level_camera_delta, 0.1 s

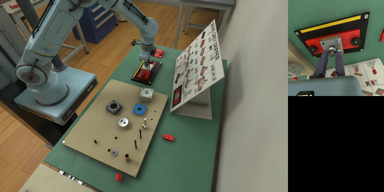R 11 557 714, 0 100 0, 38 0 92, 21. Base. Camera 602, -1 77 64, 100 2 0

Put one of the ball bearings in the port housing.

R501506500500500500479 B500500500
